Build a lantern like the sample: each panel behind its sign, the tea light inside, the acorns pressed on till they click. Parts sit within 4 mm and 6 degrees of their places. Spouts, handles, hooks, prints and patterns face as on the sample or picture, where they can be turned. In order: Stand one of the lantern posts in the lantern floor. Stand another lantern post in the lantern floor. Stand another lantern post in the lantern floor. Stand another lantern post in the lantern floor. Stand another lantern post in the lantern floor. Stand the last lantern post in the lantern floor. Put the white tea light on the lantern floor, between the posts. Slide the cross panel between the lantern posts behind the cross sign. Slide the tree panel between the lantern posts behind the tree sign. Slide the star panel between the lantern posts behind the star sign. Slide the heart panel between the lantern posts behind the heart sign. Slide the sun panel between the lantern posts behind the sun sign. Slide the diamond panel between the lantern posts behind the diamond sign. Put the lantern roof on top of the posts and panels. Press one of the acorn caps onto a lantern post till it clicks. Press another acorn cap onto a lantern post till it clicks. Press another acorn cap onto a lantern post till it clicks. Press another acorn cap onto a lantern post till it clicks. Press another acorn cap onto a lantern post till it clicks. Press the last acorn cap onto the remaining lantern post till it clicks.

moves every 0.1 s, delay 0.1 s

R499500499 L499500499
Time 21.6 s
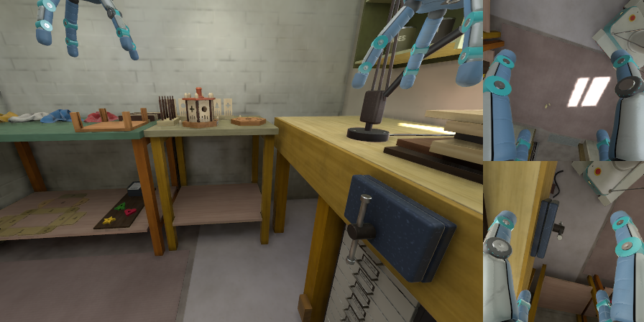C519 R555494309500600501408499540126t500427623i572500623m500572623r428500623e603453255 L438480346499600499592500460126t500573623i573500623m500427623r427500623e383440298 E523520

R499498499 L499498499
R499491499e498505503 L499491499e501500505
R499482499e497504504 L499483499e500498507
R499477499e496497504 L498477499e501493507
R499477498e495493503 L499476499501500500500e502490507
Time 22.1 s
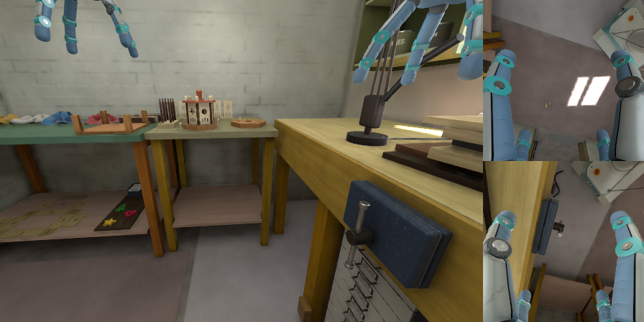C519 R556493309500600501408499540126t500427623i572500623m500572623r428500623e603458256 L438479346499600499592500460126t500573623i573500623m500427623r427500623e383444299 E523520

R499479499e496490502 L499479499e502488506
R499479499e496488502 L499480499500500500500e503487505
R499482499e496490501 L499482499e503488505
R500482499e496491502 L499482499e503490506
R499483499e496491502 L499483499e503491507
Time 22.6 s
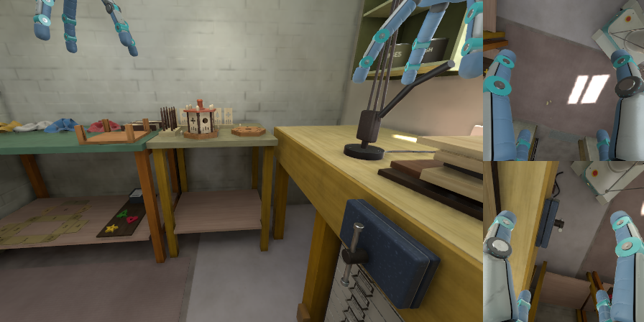C519 R556493309500600501408499540126t500427623i572500623m500572623r428500623e601464257 L438479346499600500592500460126t500573623i573500623m500427623r427500623e383449301 E523520

R499488499e496494502 L499489499e503493506
Re497501502 Le503500506
R499501499 L500500500
L499500500
hold
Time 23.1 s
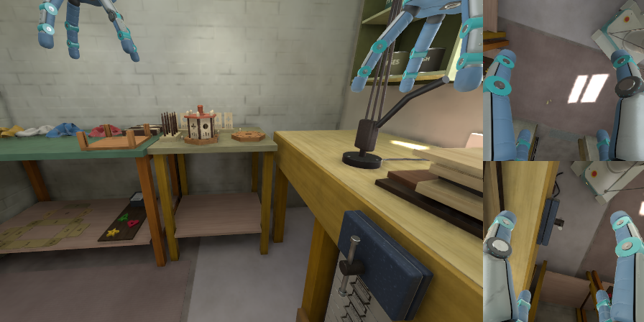C519 R556495310500600501408499540126t500427623i572500623m500572623r428500623e600468257 L438481346500600500592500460126t500573623i573500623m500427623r427500623e383453303 E523520

hold
R500493506t500505500i495500500m500495500r505500500e495490503
R500488515t500512500i488500500m500488500r512500500e489479504
R499489523m500489500r511500500e484474505
R500495525499500500500t500509499i490500499m500490499r510500499e480477506
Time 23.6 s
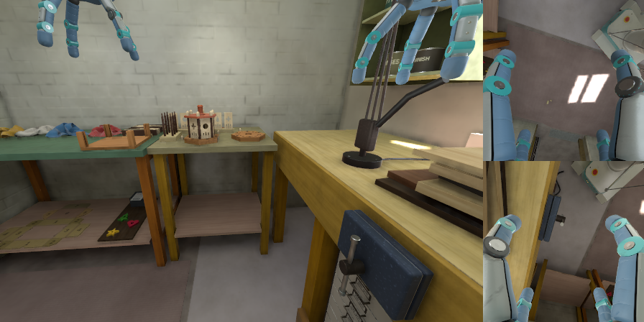C519 R556492314500600501408500540115t500436624i564500624m500564624r436500624e598463258 L438480346499600500592500460126t500573623i573500623m500427623r427500623e383452303 E523520

R500504516t500506499i490500499m500490499r510500499e487487504 L499499499500500500500
R500514505t500506500i489500500m500489500r511500500e497500501
R500511500t500505500i488500500m500488500r512500500e500504501
Rt500506500i487500500m500488500r512500500 L500501499
Rt500507500i489500500m500489500r511500500
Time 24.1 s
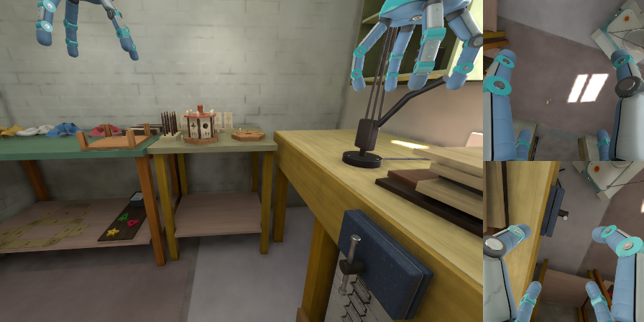C519 R556495320500600500408500539089t500446623i548500623m500548623r452500623e593458260 L438481346499600499592500460126t500573623i573500623m500427623r427500623e384453303 E523520

Rt500509500i495500500m500495500r505500500
Rt500509500i496500500m500495500r505500500 L499500499
Rt500509500m500497500r503500500
R499500498t500501500i493500499m500493499r507500499
Rt500508499i483500497m500483497r517500497
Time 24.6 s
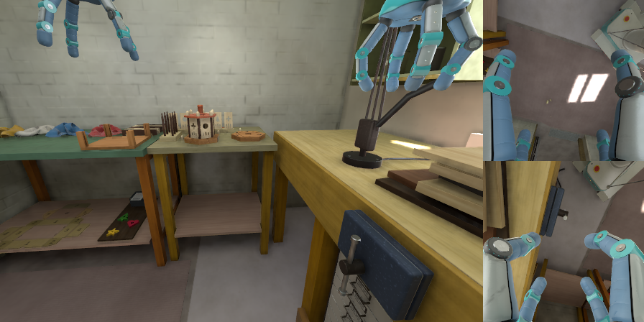C519 R556495320500600500408500539067t500459623i540500623m500539623r461500623e593458260 L438481346499600499592500460126t500573623i573500623m500427623r427500623e384453303 E523520

Rt500502500i497500500m500497500r503500500
Rt500502500i505500501m500505501r495500501
hold
hold
Ri502500500 B502500503
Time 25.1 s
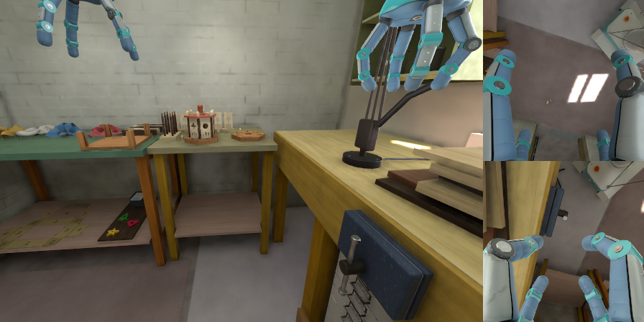C519 R556495320500600500408500539063t500461623i537500623m500537623r463500623e593458260 L438481346499600499592500460126t500573623i573500623m500427623r427500623e384453303 E523520

B508500512
B516500527
R499502503 L500502502 B524502542
L499502501 B532504552
R497501500500500499500 L497501500 B537506552
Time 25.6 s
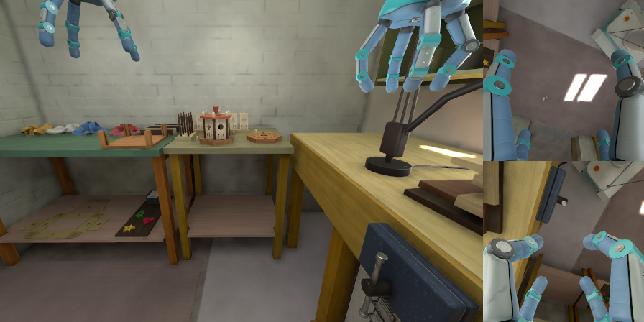C519 R556495321500600500408500539064t500461623i538500623m500539623r461500623e593459256 L438481346499600499592501460126t500573623i573500623m500427623r427500623e386453306 E523520

B541509548
R500500500 B545512547
B546513551
B545514553
B542516547
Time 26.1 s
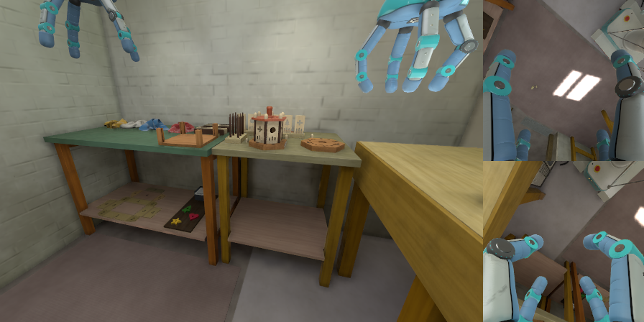C519 R556495321500600500408500540064t500461623i538500623m500539623r461500623e593459255 L438481346499600499592500460126t500573623i573500623m500427623r427500623e386453305 E523520

B537518538
B531520530
B525522519
L499500498 B517523507
L500500498 B509525494
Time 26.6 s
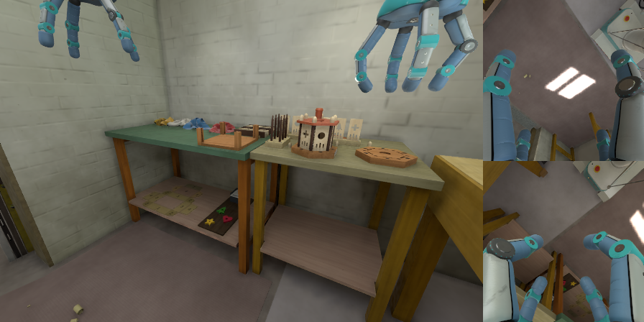C519 R556495321500600500408500540064t500461623i538500623m500539623r461500623e593458258 L438481346499600499592500460126t500573623i573500623m500427623r427500623e385453304 E523520

R500499496 L500499497 B504526484
B506525489
B514524503
B524525501
B532524498
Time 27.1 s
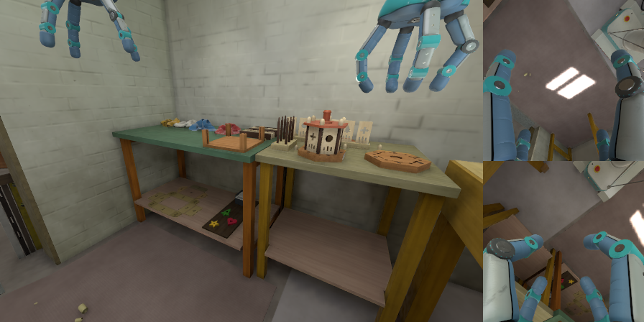C519 R556495321501600500408500539064t500461623i538500623m500539623r461500623e594459259 L438481347500600500592500460126t500573623i573500623m500427623r427500623e385453305 E523520

B539524500
B546524503
B553524506
B558525509
B563525512
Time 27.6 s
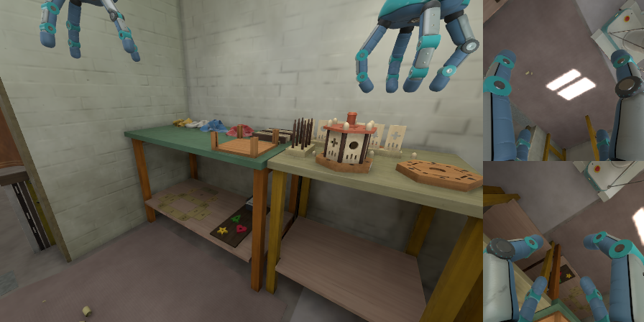C519 R556495321501600500408500540064t500461623i538500623m500539623r461500623e593459257 L438481347499600500592500460126t500573623i573500623m500427623r427500623e385453303 E523520

B568525514
R499500500 B571525515
B573525516
L499501500 B575525516
B576525519
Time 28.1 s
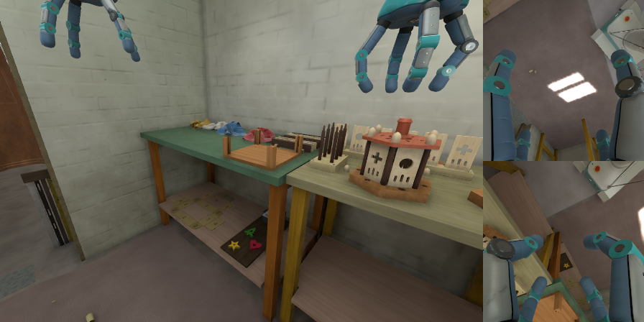C519 R556495321500600500408500540064t500461623i538500623m500539623r461500623e592459257 L438481346499600500592500460126t500573623i573500623m500427623r427500623e384453302 E523520

B574523522
R499502502 B572521523
B571522513
B567522509
B562522509
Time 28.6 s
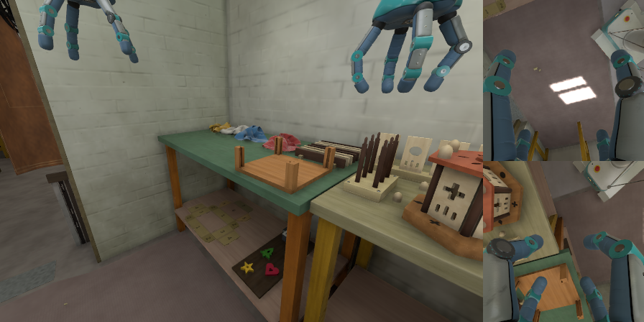C519 R555495321500600500408500539064t500461623i538500623m500539623r461500623e589459258 L436481347499600500592501460126t500573623i573500623m500427623r427500623e381453303 E523520

B557522506
B550523501
B543523498
L497501499 B536523495
B527524490
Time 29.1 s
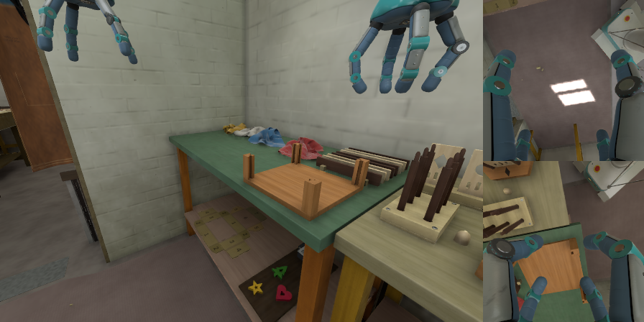C519 R554496321500600500408500540064t500461623i538500623m500539623r461500623e589459260 L436481347499600499592500460126t500573623i573500623m500427623r427500623e381454303 E523520

L499500498 B519524486
R498499498 B511524482
hold
hold
hold
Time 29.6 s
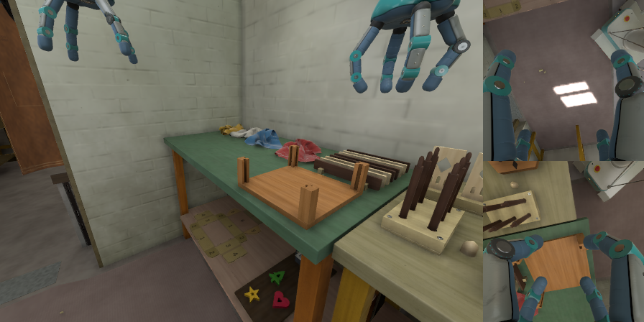C519 R555495321500600500408500540064t500461623i538500623m500539623r461500623e589459263 L436481347499600499592500460126t500573623i573500623m500427623r427500623e381454304 E523520

hold
B500500500 E497500
E480501
E452503
E419505
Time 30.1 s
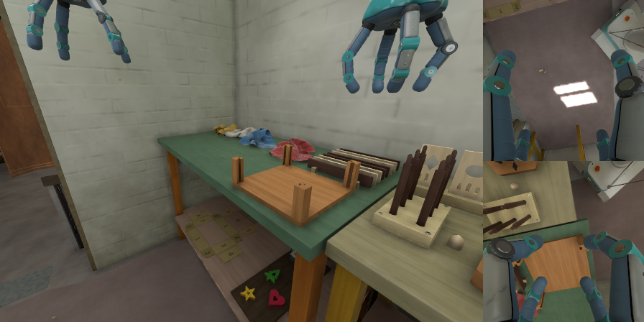C519 R550495324500600500406500535064t500461623i538500623m500539623r461500623e587459267 L431481344499600499593501464126t500573623i573500623m500427623r427500623e378454299 E520520

E390507
E368509
E356510
E355510
E367509
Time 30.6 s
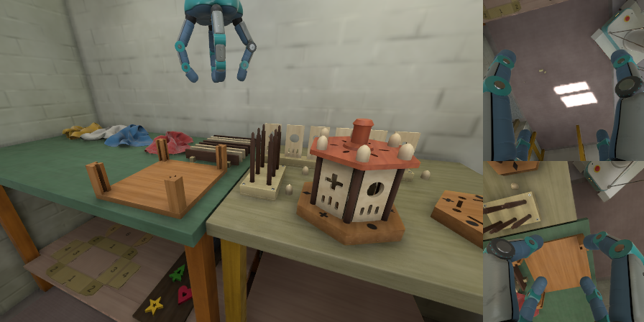C522 R481494335500600500404500472064t500461623i538500623m500539623r461500623e545458311 L373480280500600499596500527126t500573623i573500623m500427623r427500623e358452212 E484522

E389507
E421505
E455503
hold
hold
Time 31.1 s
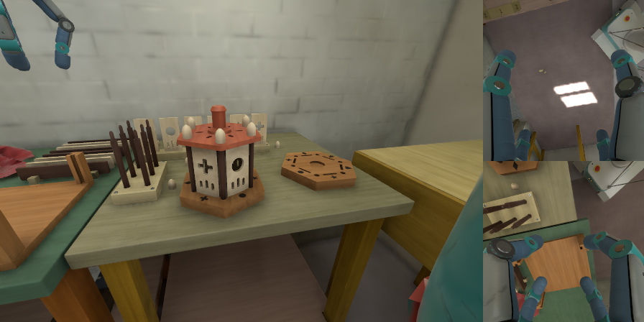C524 R432493313500600500428500430064t500461623i538500623m500539623r461500623e500457323 L363479214500600499572500569126t500573623i573500623m500427623r427500623e382451147 E455524

hold
hold
hold
hold
R503506508500498500500t500505500i494500500m500494500r506500500
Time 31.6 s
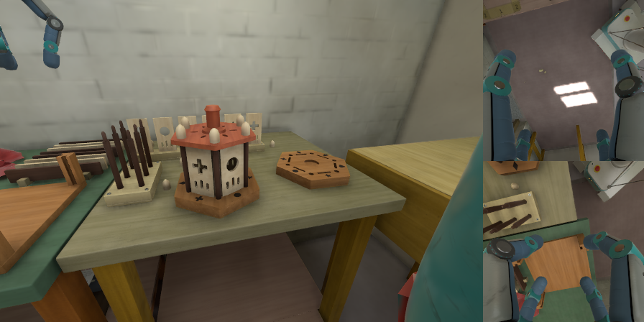C524 R431493312500600500429500429064t500461623i538500623m500539623r461500623e498457323 L363479212500600499571500570126t500573623i573500623m500427623r427500623e383451145 E455524

R507513519500497500500t500512500i488500500m500488500r512500500
R511519530500495500500i488500500m500488500r512500500
R513523537500493500500t500502500i496500499m500495499r505500499
R514524541500492500500t500511496i484500494m500483494r517500494
R515524542500492500500t500502500i496500499m500496499r504500499
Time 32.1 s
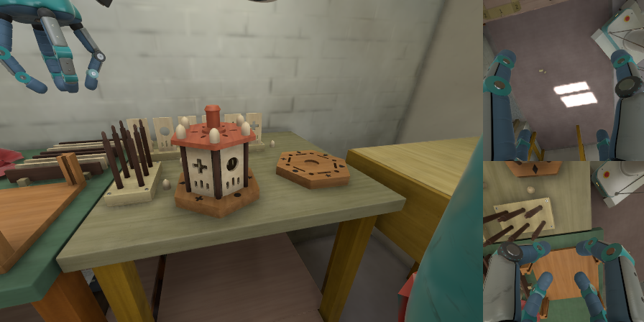C524 R436502327500600500436500423043t500471623i528500623m500528623r472500623e504462329 L363479212500600499571500570126t500573623i573500623m500427623r427500623e383451145 E455524

R514526539500493500500t500510497i486500495m500486495r514500495
R512528533500494500500t500498502i504500503m500505503r495500503
R507527520500496500500t500503500i497500500m500496500r504500500
R503523507501497500500t500496502i507500503m500507503r492500503
R500513500t500498501
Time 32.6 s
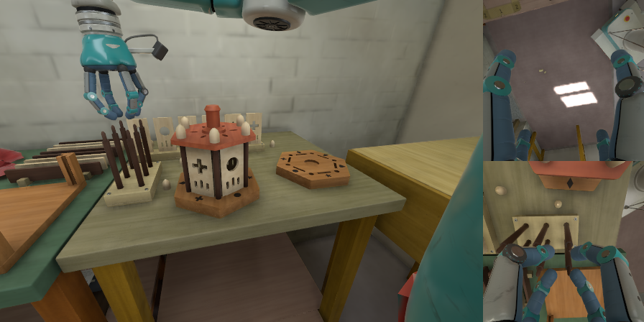C524 R442516344500600500445500416028t500478622i520500621m500519622r481500622e512470335 L363479212500600499571500570126t500573623i573500623m500427623r427500623e383451145 E455524

R500504499500500500500
Rm500503501
hold
hold
hold
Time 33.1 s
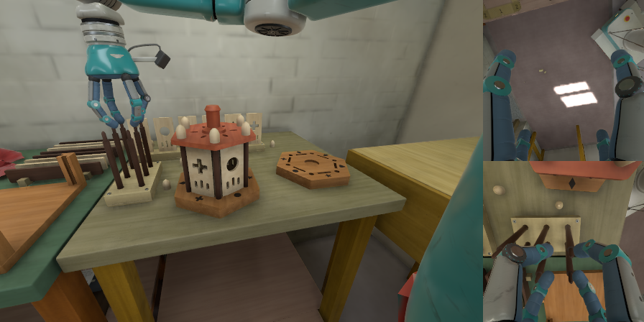C524 R442518345500600500446500416036t500475623i525500623m500525623r475500623e513471335 L363479212500600499571500570126t500573623i573500623m500427623r427500623e383451145 E455524

R499500498
R498500498
R498500498
hold
hold
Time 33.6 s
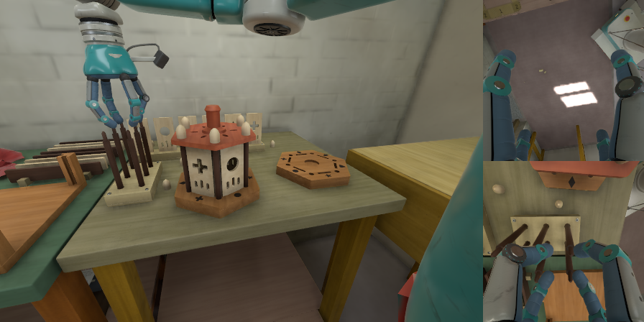C524 R442518344500600500446500416036t500475623i525500623m500525623r475500623e512471335 L363479212500600499571500570126t500573623i573500623m500427623r427500623e383451145 E455524

R501508495t500504500i497500500m500495500r504500500e509500505
R502516491t500505500i496500500e511504506
R502521493t500505500m500494500r505500500e508512505
R501522496t500505500i496500500m500494500r505500500e507513504
R500520498t500505500i496500500m500494500r505500500
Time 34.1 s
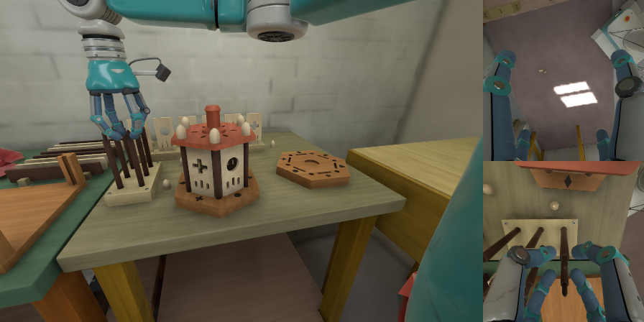C524 R443525342500600500446500416026t500480623i521500623m500520623r479500623e513474336 L363479212500600499571500570126t500573623i573500623m500427623r427500623e383452145 E455524

R499516498t500505500i496500500m500494499r505500500
R499509498t500505500i496500500m500494499r505500500
R500503499t500505500i496500500m500495500r505500500
Rt500505500i496500500m500495500r505500500
Rt500505500i495500500m500495500r505500500
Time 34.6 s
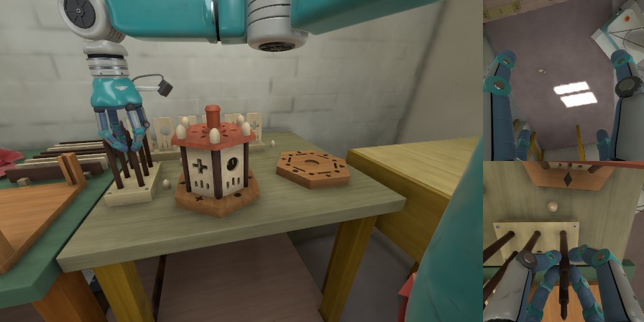C524 R443531342500600500446500416011t500488623i516500623m500512623r486500623e513477335 L363479212500600499571500570126t500573623i573500623m500427623r427500623e383451145 E455524

Rt500500499i495500500m500499500r505500500
Rt500499499i495500500r505500500
Ri501500500m500500499r506500500
R500500499t500503499i495500498m500494497r505500498
R500492498t500510495i485500491m500484491r514500491
